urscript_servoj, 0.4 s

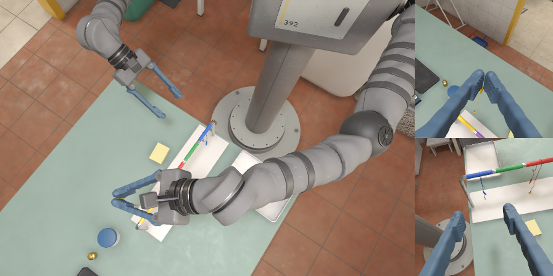R joints -31 51 44 131 -104 99 -79, 333 -333 189, 31 70 -64, 91 -41 0, 60. L joints 82 -14 -61 51 -110 61 -43, 620 -341 343, 15 -85 -50, -98 -18 0, 1. Camera 645 -149 988, -28 -6 -96, -21 98 0
servoj([-0.5410, 0.8817, 0.7669, 2.2847, -1.8181, 1.7336, -1.3768]) # right
rq_move(132) # right
servoj([1.4236, -0.2393, -1.0602, 0.8842, -1.9164, 1.0734, -0.7491]) # left
rq_move(253) # left

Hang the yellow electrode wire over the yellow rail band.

servoj([1.2666, -0.1702, -1.0767, 0.9721, -1.9777, 0.9962, -0.7475]) # left
rq_move(247) # left
